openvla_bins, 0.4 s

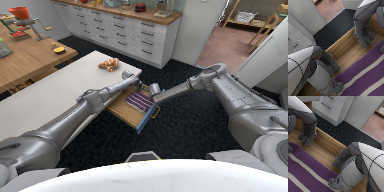R 56 9 888, -23 63 74, 42 -62 66, 34, tips 14 26 134, 24 76 135, 7 76 135, -11 76 131. L -57 -51 933, -7 71 70, -64 51 -58, 33, tips 15 -26 134, 25 -75 135, 7 -75 136, -11 -76 132. Base. Camera 1414, 0 -60 -80

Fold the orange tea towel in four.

129 127 129 128 129 127 84 128 128 128 128 128 128 128 128 128 128 128 128 129 127 129 128 128 128 83 128 128 128 128 128 128 128 127 128 128 128 128 128 128 128
